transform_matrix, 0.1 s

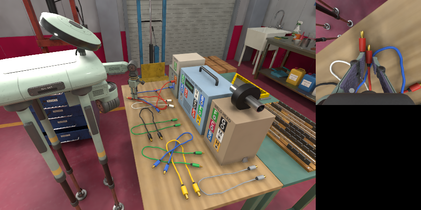R 479 184 852, 0 -1 -100, 74 67 0, 20. Base. Camera 63 -882 1549, 41 71 -57, 86 -50 0
matrix: -0.670 0.743 0.001 0.479 0.743 0.670 -0.006 0.184 -0.005 -0.003 -1.000 0.852; gripper: 0.020
base: 0.000 0.000 0.000

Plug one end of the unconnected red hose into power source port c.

matrix: -0.670 0.742 0.006 0.478 0.742 0.670 -0.001 0.186 -0.005 0.004 -1.000 0.848; gripper: 0.000
